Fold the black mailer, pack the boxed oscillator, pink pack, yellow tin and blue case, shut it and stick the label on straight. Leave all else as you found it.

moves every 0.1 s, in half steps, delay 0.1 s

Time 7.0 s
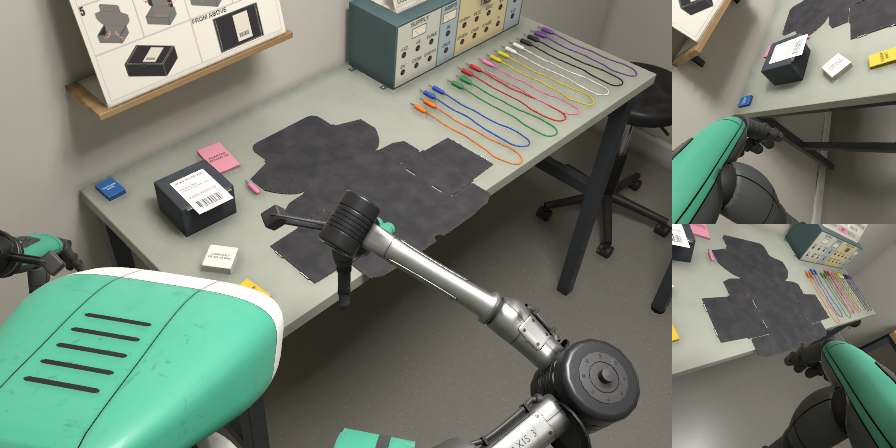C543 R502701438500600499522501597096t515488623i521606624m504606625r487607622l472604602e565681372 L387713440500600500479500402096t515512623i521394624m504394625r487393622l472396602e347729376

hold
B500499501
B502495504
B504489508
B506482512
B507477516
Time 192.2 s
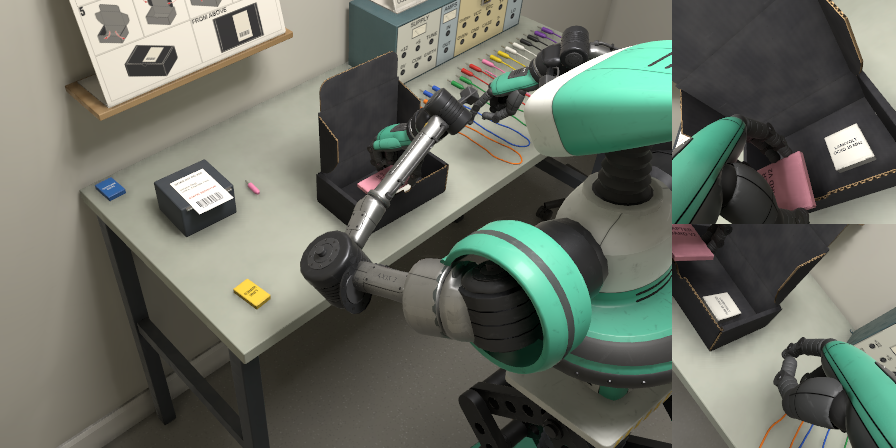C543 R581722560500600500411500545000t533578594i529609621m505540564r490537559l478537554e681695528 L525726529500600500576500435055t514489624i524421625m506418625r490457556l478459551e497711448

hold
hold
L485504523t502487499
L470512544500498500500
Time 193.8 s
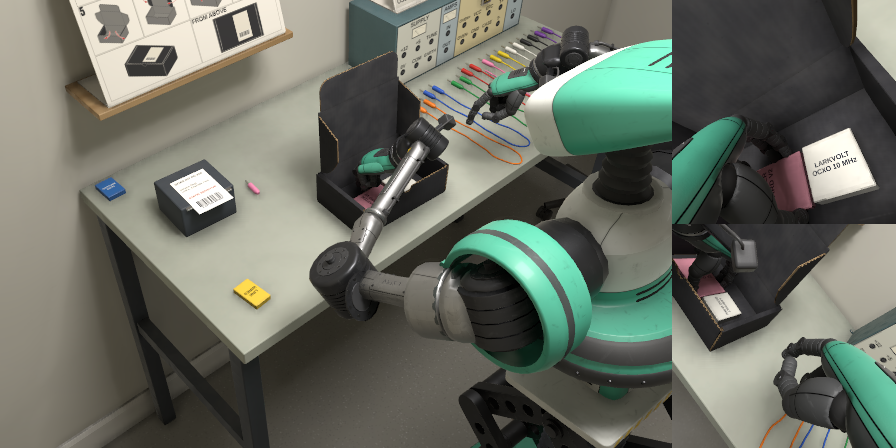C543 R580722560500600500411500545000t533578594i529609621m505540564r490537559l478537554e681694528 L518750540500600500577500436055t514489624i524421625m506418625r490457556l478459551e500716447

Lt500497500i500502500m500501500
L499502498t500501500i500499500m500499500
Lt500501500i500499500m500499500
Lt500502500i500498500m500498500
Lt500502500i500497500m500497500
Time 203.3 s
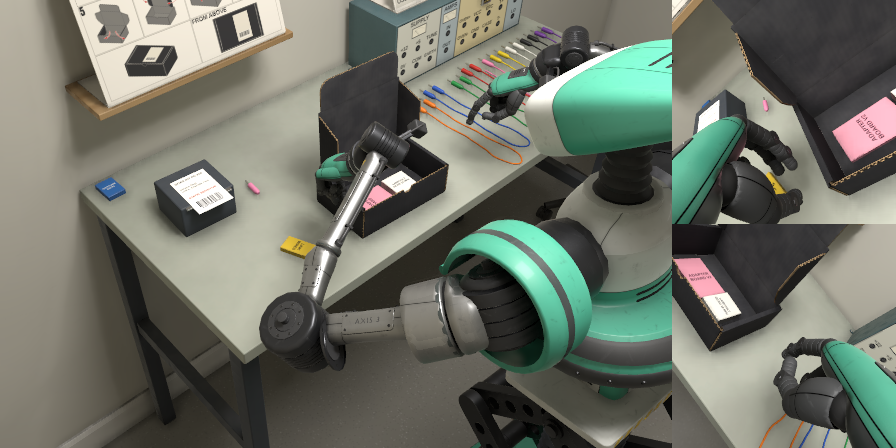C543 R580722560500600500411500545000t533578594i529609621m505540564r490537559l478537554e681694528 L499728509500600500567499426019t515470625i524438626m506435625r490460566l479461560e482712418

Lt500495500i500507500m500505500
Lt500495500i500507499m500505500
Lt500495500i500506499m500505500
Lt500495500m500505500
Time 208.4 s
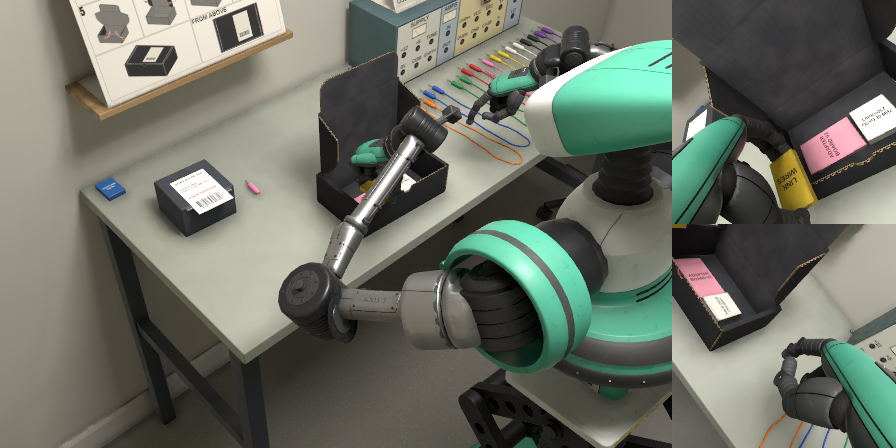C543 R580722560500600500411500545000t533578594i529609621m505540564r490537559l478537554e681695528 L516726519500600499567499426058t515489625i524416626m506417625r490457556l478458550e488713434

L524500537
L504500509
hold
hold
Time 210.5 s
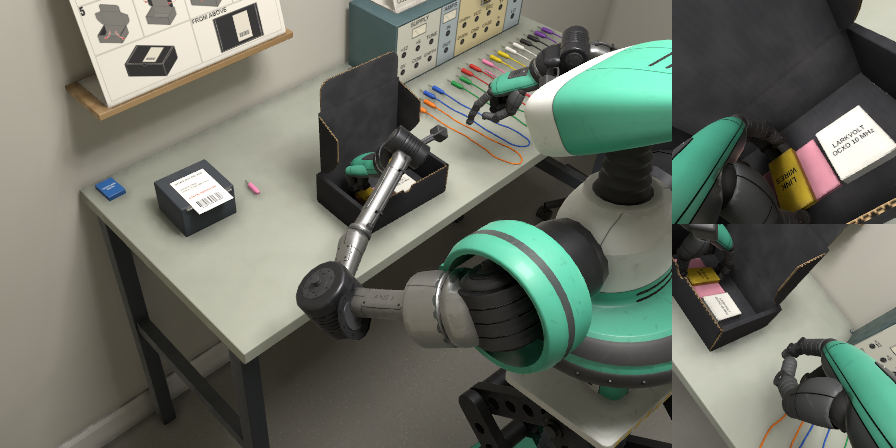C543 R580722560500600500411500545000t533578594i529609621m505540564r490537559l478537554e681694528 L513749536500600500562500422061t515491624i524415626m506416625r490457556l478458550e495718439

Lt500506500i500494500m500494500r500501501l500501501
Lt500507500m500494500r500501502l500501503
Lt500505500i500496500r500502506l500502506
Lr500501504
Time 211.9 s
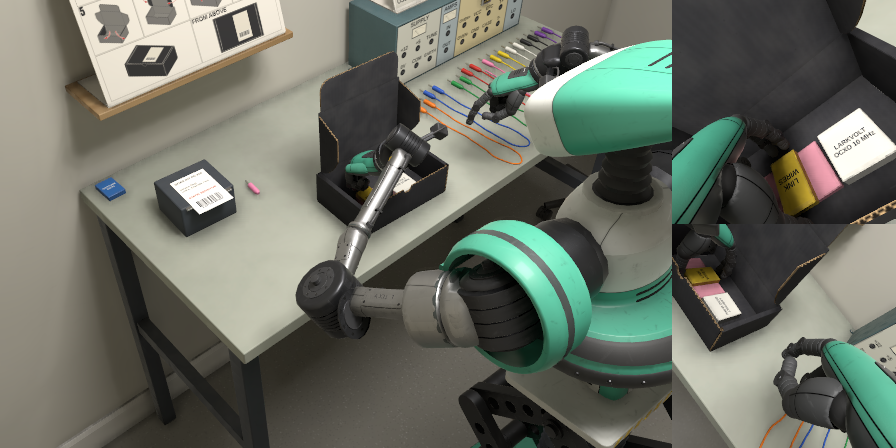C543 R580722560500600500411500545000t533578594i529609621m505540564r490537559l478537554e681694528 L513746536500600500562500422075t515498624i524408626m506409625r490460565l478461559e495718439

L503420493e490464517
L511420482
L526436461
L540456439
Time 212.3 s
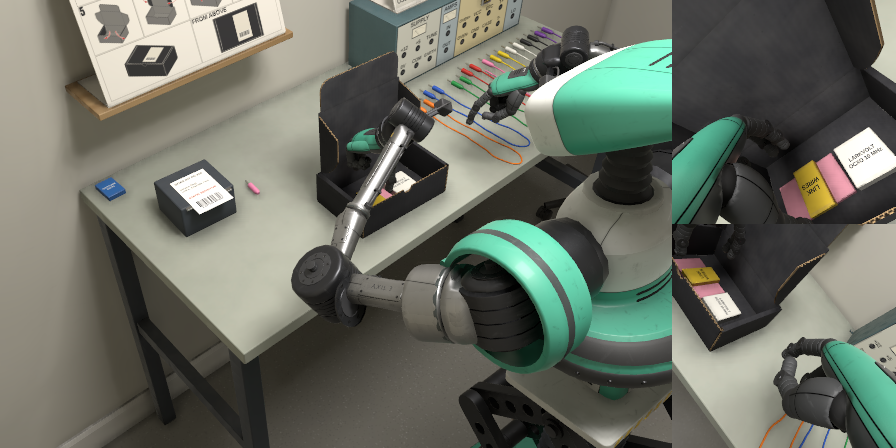C543 R580722560500600500411500545000t533578594i529609621m505540564r490537559l478537554e681694528 L514731534500600500562500422075t515498624i524408626m506409625r490460566l478461559e493712442

L524476421498500501500t500498500m500501500
L487492413t500493500i500502500m500503500r500500498l501500499
L448500414t500499500i499500500m500501500r499500500l501500500
L428502421t500501500i500501500r500500501e457496403
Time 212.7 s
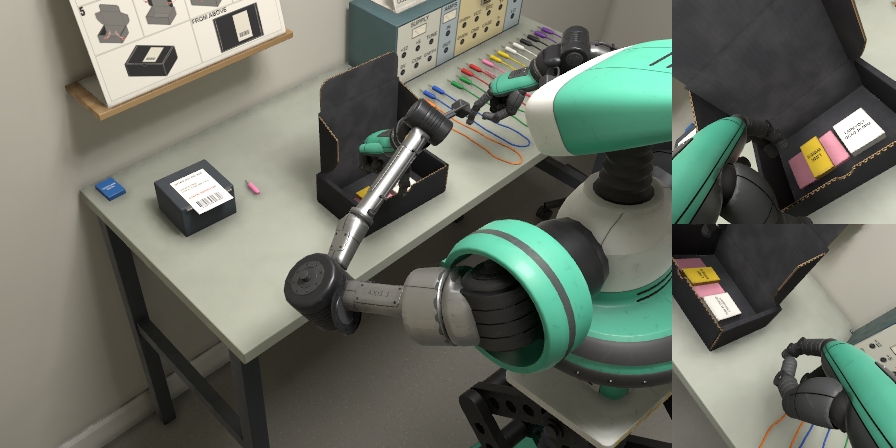C543 R581722560500600500411500545000t533578594i529609621m505540564r490537559l478537554e681694528 L518725520499600501562501422072t515496624i524409626m506409625r490460566l479461559e489713436

L417502437m500499500r500500501l500500501
L407500457499498498500
L399500480
L394500498498498501500
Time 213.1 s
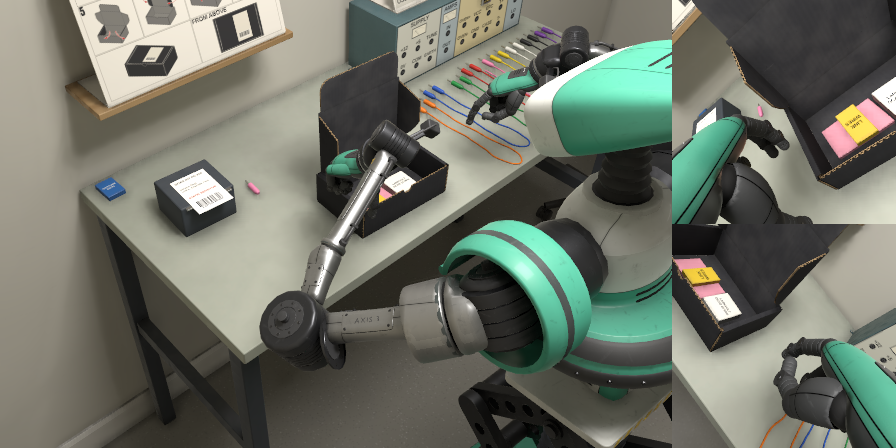C543 R580722559500600500411500545000t533578594i529609621m505540564r490537559l478537554e681694528 L502725507500600501563500422072t515497625i524409626m506410625r490460566l479461560e482711417

L394502510
L394500518
L394498520
L395498522501498502500
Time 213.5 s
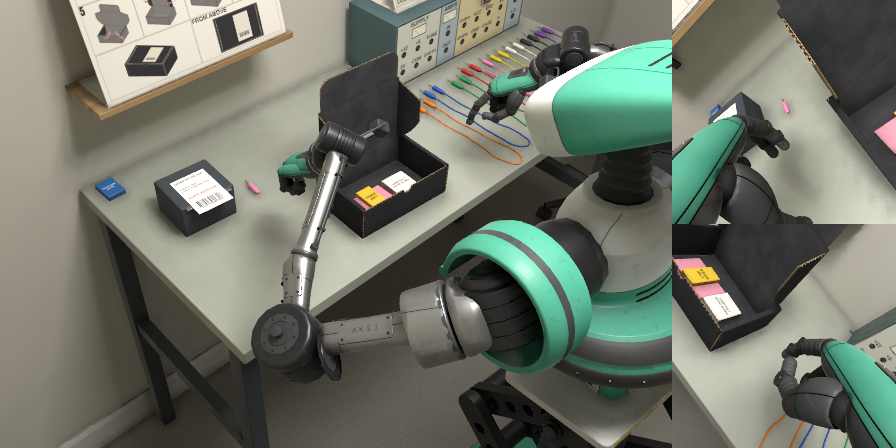C543 R580722560500600500411500545000t533578594i529609621m505540564r490537559l478537554e681694528 L480725508500600500563500422072t515497625i524409626m506410625r490460566l479461560e480709411

L393500523
L394500525
L417500518
L457498509
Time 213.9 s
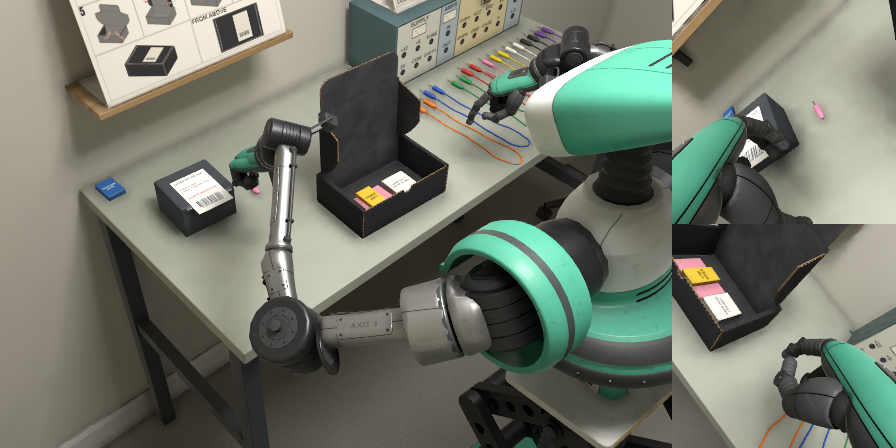C543 R580722559500600500411500545000t533578594i529609621m505540564r490537559l478537554e681694528 L459725512500600500563499423072t515497625i524409626m506410625r490460566l479461560e479706413

hold
hold
hold
hold
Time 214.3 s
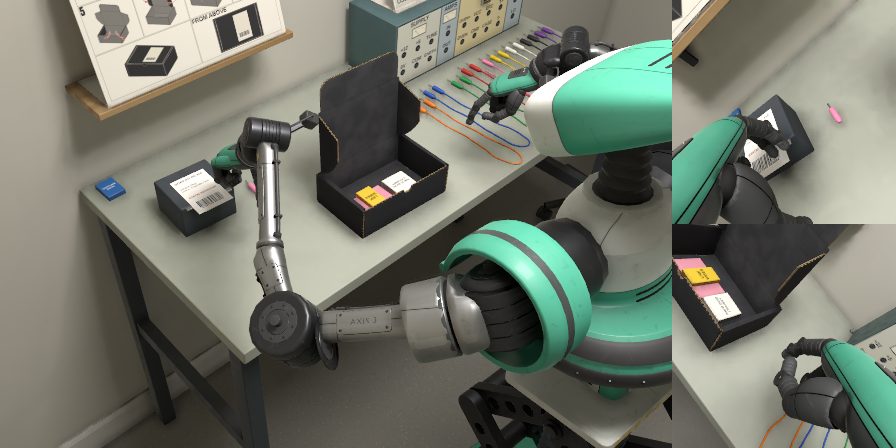C543 R580722559500600500411500545000t533578594i529609621m505540564r490537559l478537554e681694528 L453725513500600500564500423072t515497625i524409626m506410625r490460566l479461560e479706415

B504500500
B511501499
B519501497
B525501496
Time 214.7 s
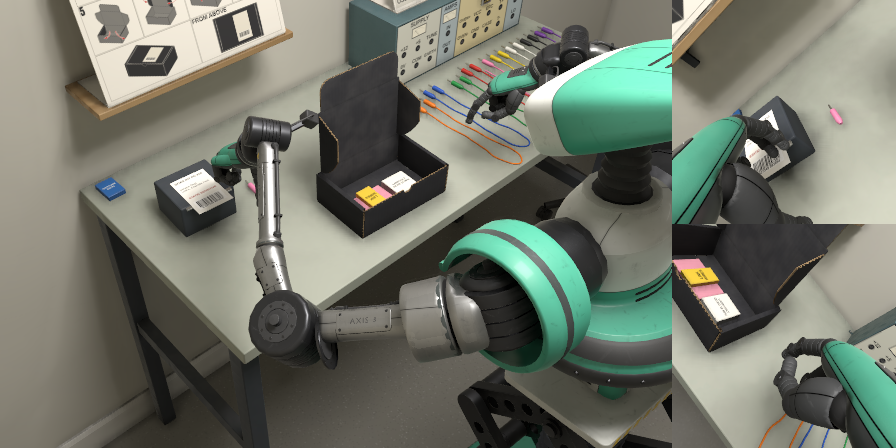C543 R580721560500600500411500545000t533578594i529609621m505540564r490537559l478537554e680694529 L453725514499600500564501423072t515497625i524409626m506410625r490460566l479461560e478706416

B531501496
B535502496
B538502495
B539502495
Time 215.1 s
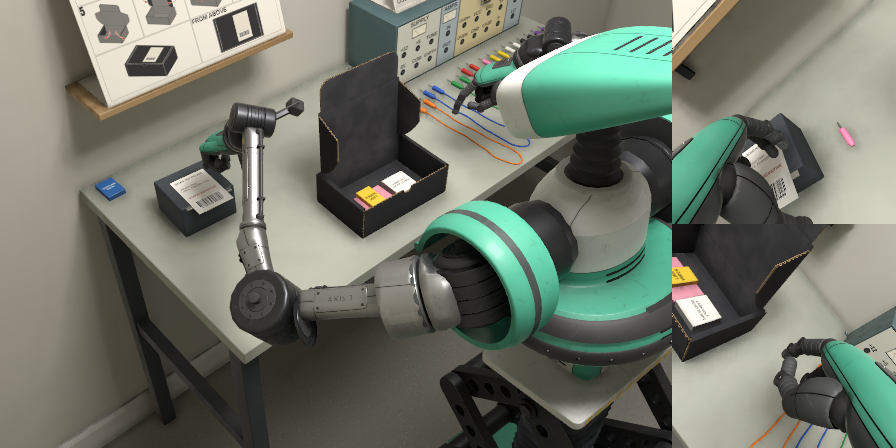C543 R573722570500600500411500546000t533578594i529609621m505540564r490537559l478537554e673694537 L446725525500600500563500422072t515497625i524409626m506410625r490460566l479461560e470706426

B539502495
B537502495
B533502496
L502498499 B527502497
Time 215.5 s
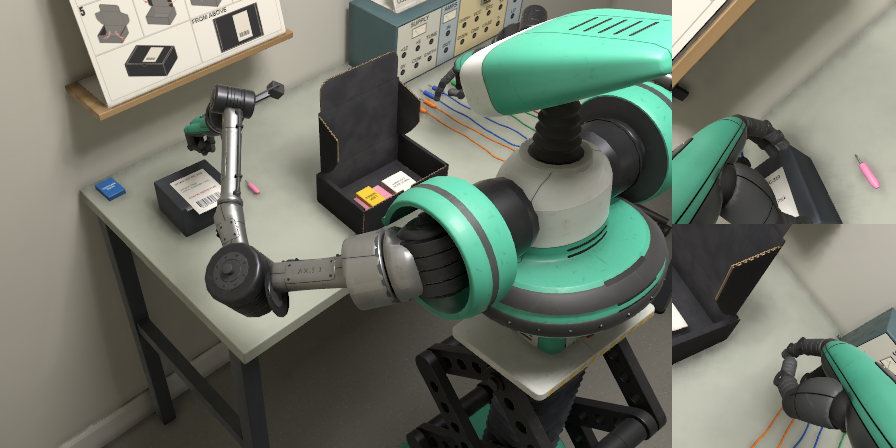C543 R565722582500600500412500547000t533578594i529609621m505540564r490537559l478537554e665694548 L437725540500600500562500421072t515497625i524409626m506410625r490460566l479461560e460706440

B520501497
B513500498
hold
hold
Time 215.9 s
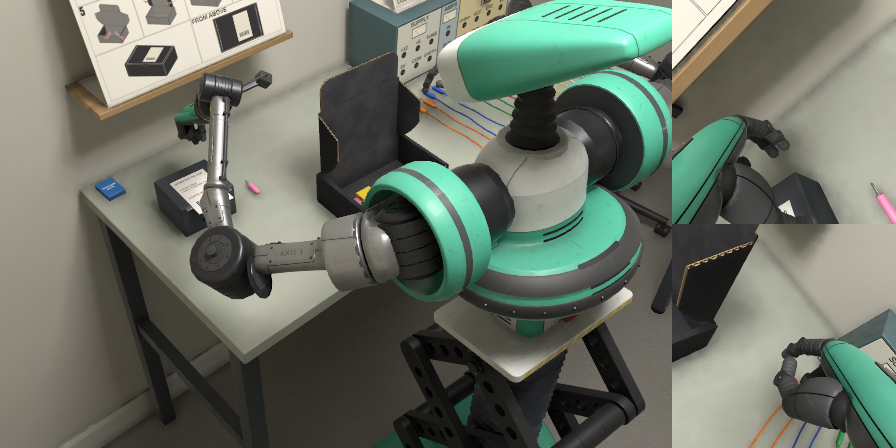C543 R560722589501600500412500548000t533578594i529609621m505540564r490537559l478537554e660694554 L432726548500600500561500421072t515497625i524409626m506410625r490460566l479461560e455706448

hold
hold
hold
hold
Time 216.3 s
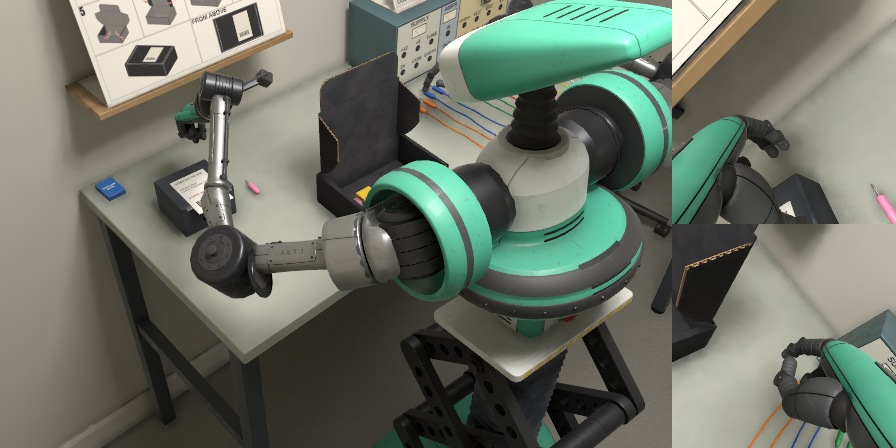C543 R560721589500600500412500548000t533578594i529609621m505540564r490537559l478537554e660694554 L432725547500600500561500421072t515497625i524409626m506410625r490460566l479461560e454706448

hold
hold
L509498454
L516500409500498500500
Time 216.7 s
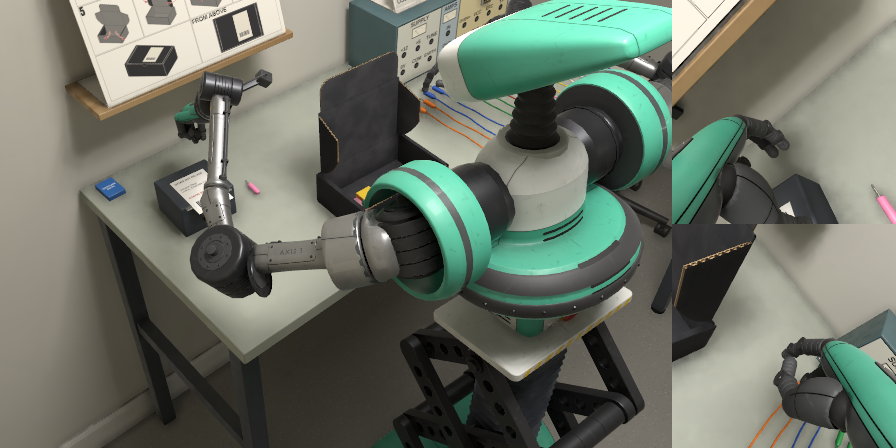C543 R560722589500600500412500548000t533578594i529609621m505540564r490537559l478537554e660694554 L432725548500600500561500421072t515497625i524409626m506410625r490460566l479461560e454706448

L519502383
L514500383500498497500
L486500396499498498500
L455502417499496498500
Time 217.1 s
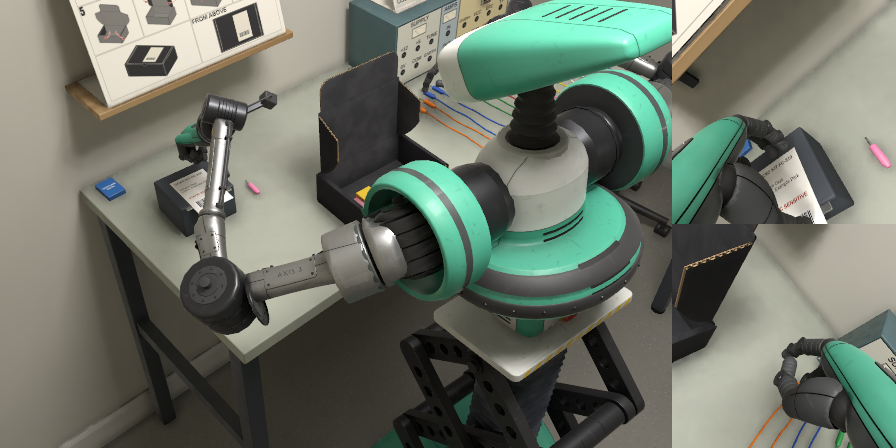C543 R560721589500600500412500548000t533578594i529609621m505540564r490537559l478537554e660694554 L435725528499600501562502422072t515497625i524409626m506410625r490460566l479461560e453704427

L420502462
L399502504500496500500
L391502534
L392504546
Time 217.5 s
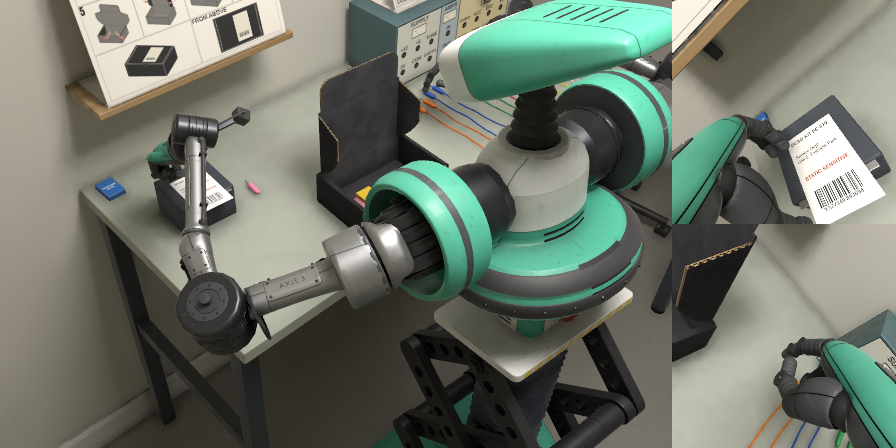C543 R561721589500600500412500548000t533578594i529609621m505540564r490537559l478537554e660694554 L421725518499600501564501423072t515497625i524409626m506410625r490460566l479461560e453700419

L394508548501498502500
L401520544
L426550534
L450578526500498503500e507514540
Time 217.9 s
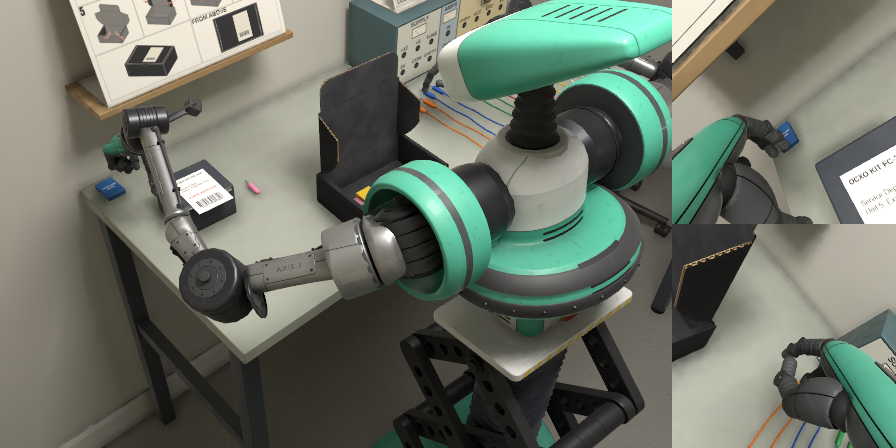C543 R560722589500600500412500548000t533578594i529609621m505540564r490537559l478537554e660694554 L400728527500600501565501424072t515497625i524409626m506410625r490460566l479461560e452704435

L464580529
L465564537
L463542544
L461526545
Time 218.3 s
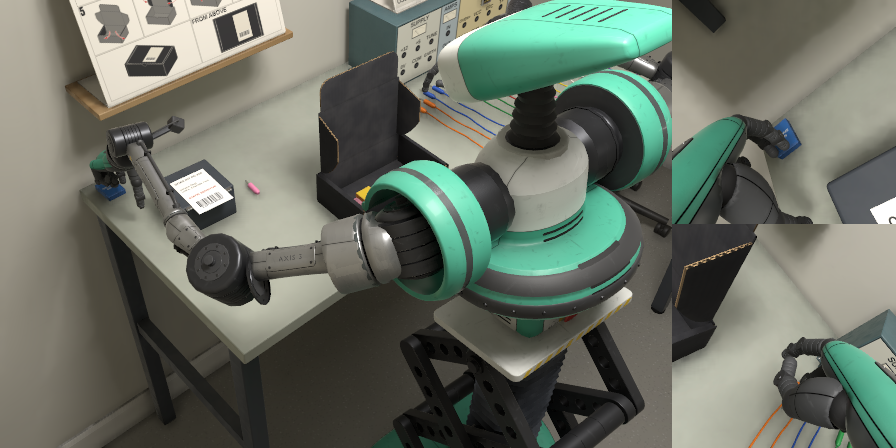C543 R560721589500600500412500548000t533578594i529609621m505540564r490537559l478537554e660694554 L391743533500600501565500424072t515497625i524409626m506410625r490460566l479461560e454706445

L473510532
L491502514
hold
hold
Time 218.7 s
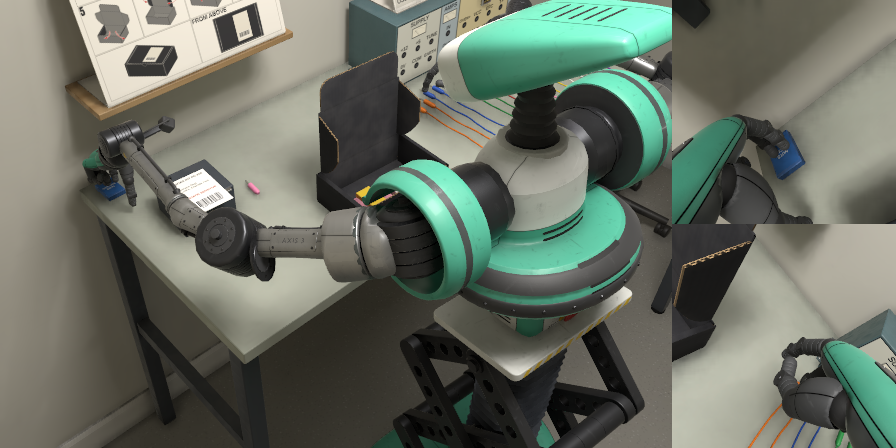C543 R560722590500600500412500548000t533578594i529609621m505540564r490537559l478537554e660694554 L386746539500600501565501424072t515497625i524409626m506410625r490460566l479461560e456704456

L500500500501500502500
hold
hold
L498506497
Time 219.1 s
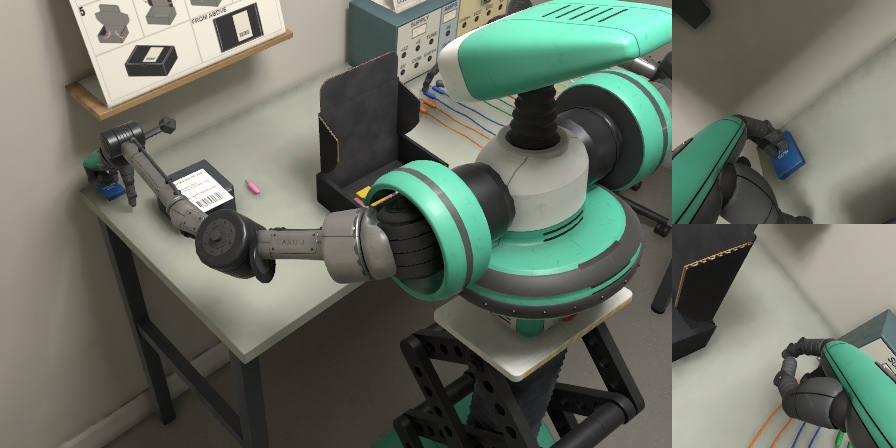C543 R560722589500600500412500548000t533578594i529609621m505540564r490537559l478537554e660694554 L386746539499600501565501424072t515497625i524409626m506410625r490460566l479461560e456704456

L495516494
L496522495
L500518497
L507514493
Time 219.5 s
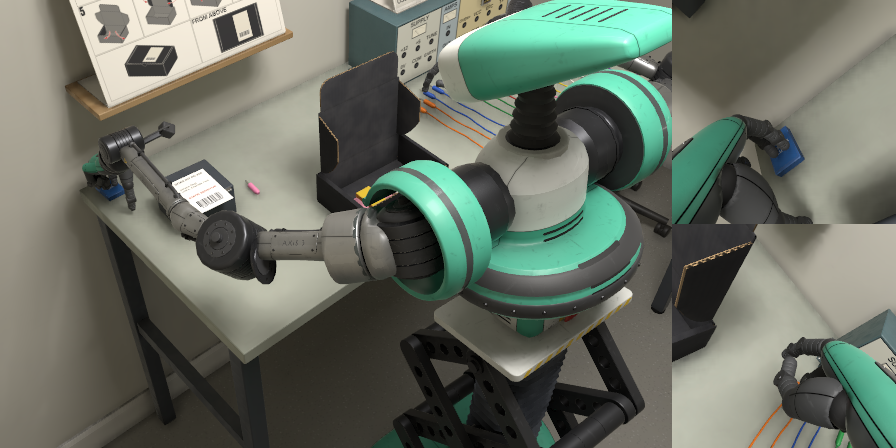C543 R560722589500600500412500548000t533578594i529609621m505540564r490537559l478537554e660694554 L385749539499600502565502424072t515497625i524409626m506410625r490460566l479461560e456705456

L514514485m500499501
L524514475
L533514467m501502501
L539514459m501505501
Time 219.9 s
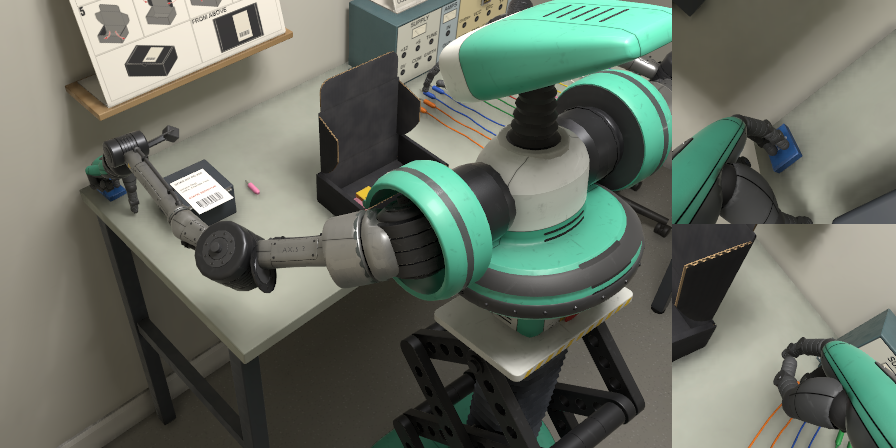C543 R561722589500600500412500548000t533578594i529609621m505540564r490537559l478537554e660694554 L387749537497600503565504424075t515497625i524408625m506405625r490460566l479461560e455707450

L543514457m501506501
L536514464m500507501
L524512475m500508501
L512504486m500509501
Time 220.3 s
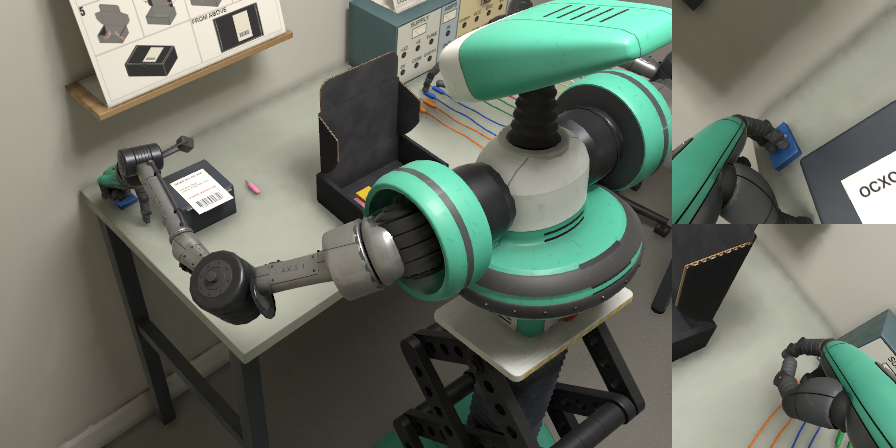C543 R561722589500600500412500548000t533578594i529609621m505540564r490537559l478537554e660694554 L394749529496600503565505424076t515497624i524409626m507404625r490460566l479461560e455710437

L504496495m500510501
L500488500m500508500
L493482507498498497500
L467486536498494497500m500499500
